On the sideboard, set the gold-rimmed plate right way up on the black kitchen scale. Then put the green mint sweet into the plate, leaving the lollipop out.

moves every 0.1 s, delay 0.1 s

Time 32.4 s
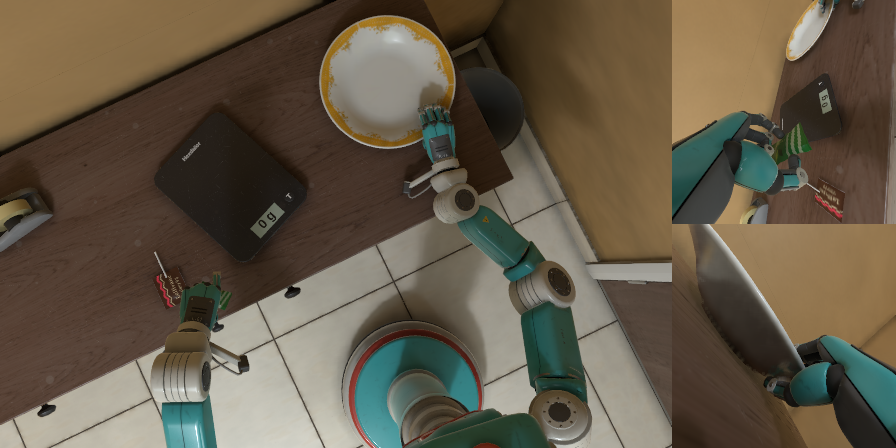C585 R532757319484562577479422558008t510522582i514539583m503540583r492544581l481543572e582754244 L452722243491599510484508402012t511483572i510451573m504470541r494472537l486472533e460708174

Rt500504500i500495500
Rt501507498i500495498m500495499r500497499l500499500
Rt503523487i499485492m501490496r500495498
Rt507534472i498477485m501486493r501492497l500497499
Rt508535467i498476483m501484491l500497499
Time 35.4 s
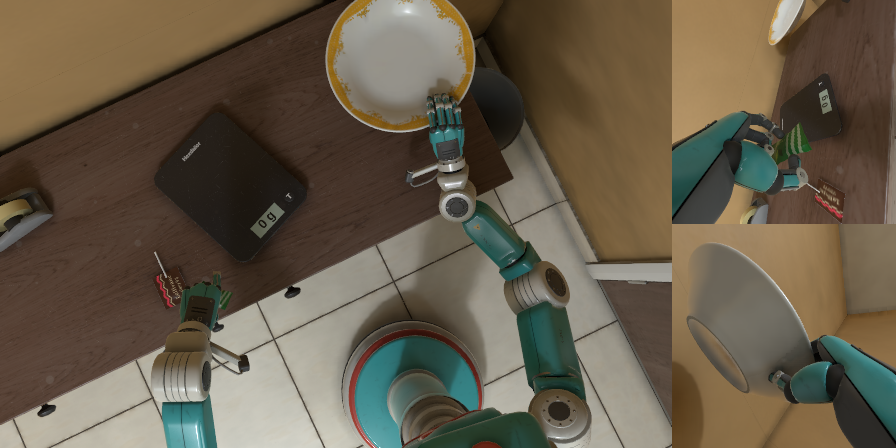C585 R533734318484514598480403511000t510528580i514535582m502537583r492541580l482543572e580755243 L452722243491599509484508402012t511483572i510451573m504470541r494472537l486472533e460709173

R481498486501494501500
R473498482500492501500
R465498478500491501500
R460498475500489502500
R458498473499488502500
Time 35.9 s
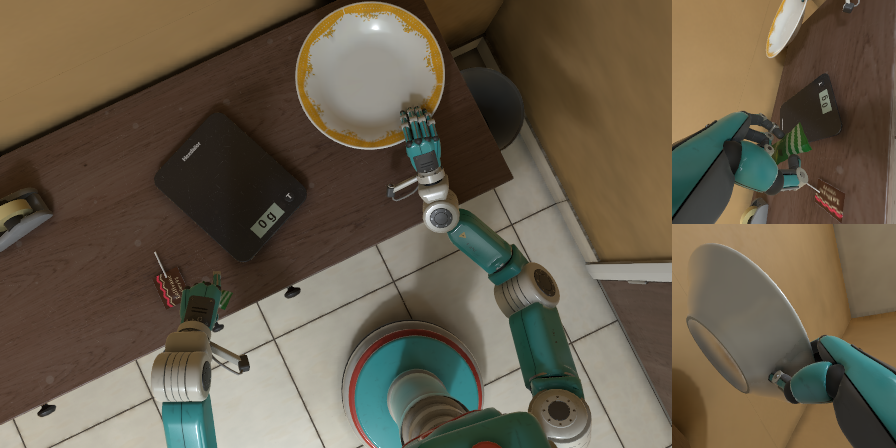C585 R518735310471515595479403509000t510528580i514535582m502537583r492541580l482543572e573757242 L452722243491599509484508402012t511483572i510451573m504470541r494472537l486472533e460709173

R458498474499488502500
R458498474500489502500
R459498474500489501500
R459498474499488501500
R459498475499488502500
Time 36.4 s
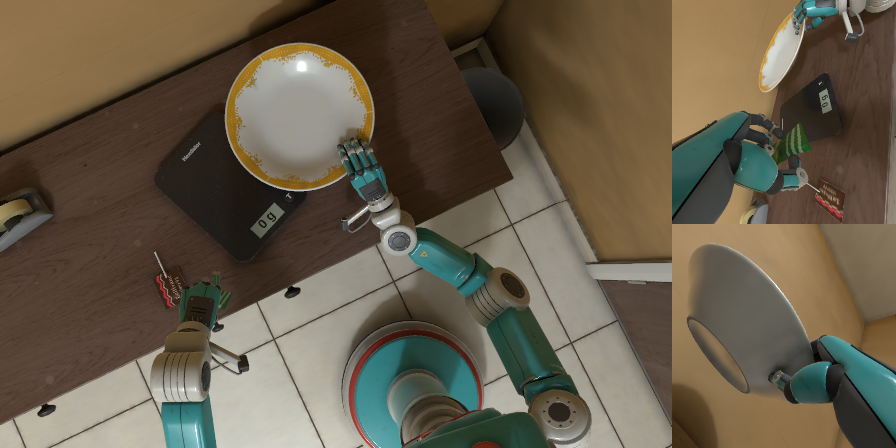C585 R496735298453516587479402507000t510528580i514535582m502537583r492541580l482543572e563757240 L452722243491599509484508402012t511483572i510451573m504470541r494472537l486472533e460709173

R460498475500489502500t508533471i498476483l501495499
R460499474499489502500e472480495
R464501476497489501500e475477496
R472504481496491499500e478479495
R485513489492495495500e487490496
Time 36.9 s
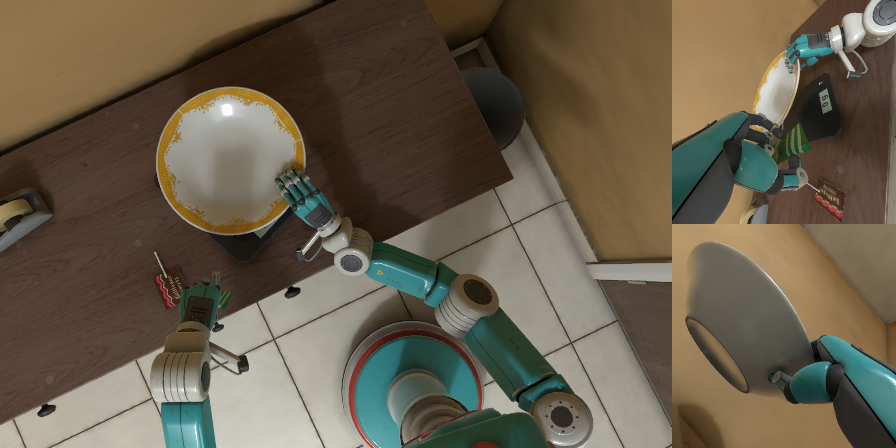C585 R473736286436518574479402506000t510528580i514535582m502537583r492541580l483543572e549749237 L452722243491599510484508402012t511483572i510451573m504470541r494472537l486472533e460708173

R496519494489498492500e496498498
R501519496489499492500e501501500
R503516497491500493500e501500501
R503514497492500494500e500498502
R503512497493500495500e500496501
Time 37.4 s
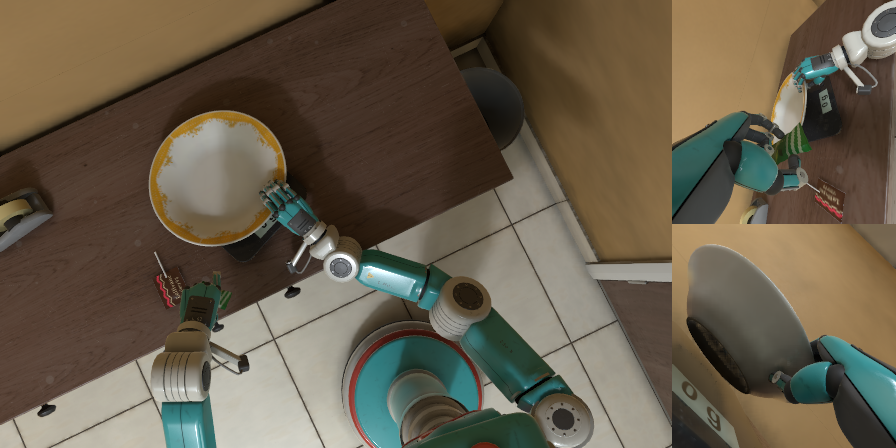C585 R467746283436539566465408521000t510528580i514535582m502537583r492541580l483543572e547747237 L452722243491599509484508402012t511483572i510451573m504470541r494472537l486472533e460708174

R503510498493500495500t508533472i498475482r500497499l499497499e499496501
R503509499494500496500t505527481i499480488m501489494r500498500e498497500
R503505499496500498500t502511495i499493497m500496498r500499500l499500500
Rt500500499i500502500m499501500r500501500l500502501
Rt501498499i501504500m499503500r500503500l500504501
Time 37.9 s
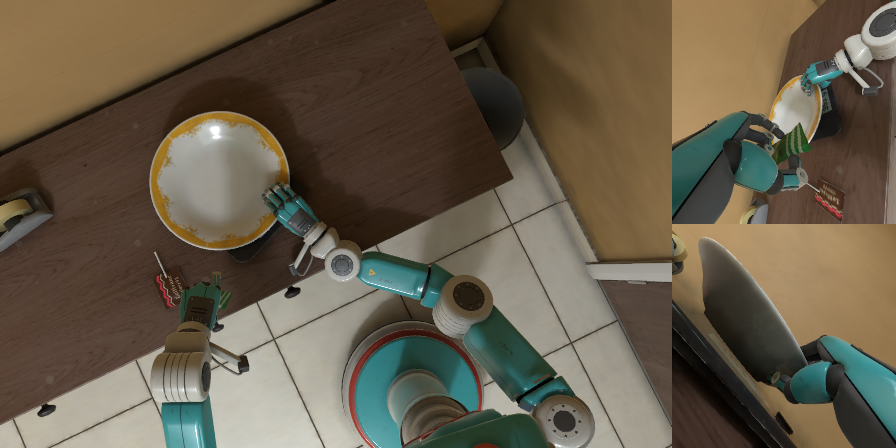C585 R468752283440551561458414530000t510527581i513535582m504537582r492540580l482540571e547746238 L452722243491599510484508402012t511483572i510451573m504470541r494472537l486472533e460708174

R502499498500500500500t501497500i501506500m500505500r500505500l500504500
Rt501490501i500511500m500511500r500512500l500510500
Rt500489501i500509500m500509500r500509501l499506500
Rt500492501m500505500r500503501l499503500
Rr500497500
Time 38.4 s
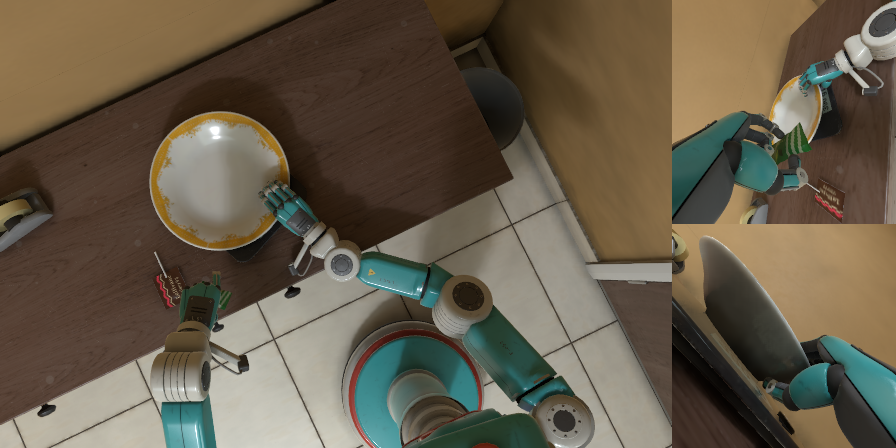C585 R467752283440551561458415530021t510517582i514546582m502548583r491552580l482550572e547746238 L452722243491599509484508402012t511483572i510451573m504470541r494472537l486472533e460708174

Rm500499500
Rt499497501
hold
hold
R507497498t499496500
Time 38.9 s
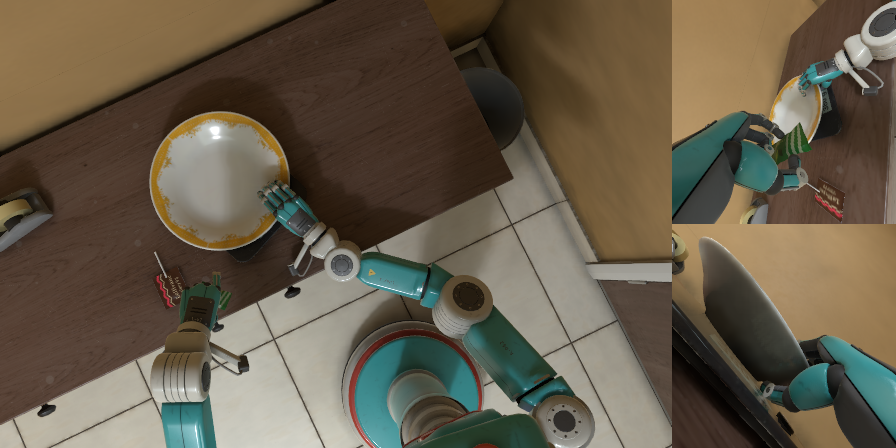C585 R468752283440551561458415530022t510516582i514547582m502547583r491548580l482549572e547746238 L452722243491599510484508402012t511483572i510451573m504470541r494472537l486472533e460708174

R511495497
R517492494
R521490492t500499500
R523488491t500501500
R523487491499500499500 L502500499
